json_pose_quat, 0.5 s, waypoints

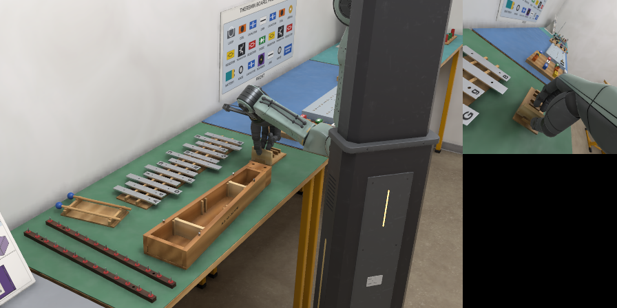R 443 117 63, 2 -2 -100, 66 -75 3, 24, tips 19 35 149, 31 77 149, 9 77 149, -14 49 80. Base. Camera -1387 787 994, 86 -26 -44, -28 -96 3
{"arm": {"position": [0.443, 0.117, 0.063], "rotation": [0.013, 0.935, 0.353, 0.005], "gripper": 0.024, "thumb": [0.019, 0.035, 0.149], "index": [0.031, 0.077, 0.149], "middle": [0.009, 0.077, 0.149], "ring": [-0.014, 0.049, 0.080]}, "base": [0.000, 0.000, 0.000]}

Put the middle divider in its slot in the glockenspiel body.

{"arm": {"position": [0.443, 0.118, 0.050], "rotation": [0.013, 0.935, 0.353, 0.006], "gripper": 0.023, "thumb": [0.020, 0.034, 0.148], "ring": [-0.014, 0.049, 0.079]}}
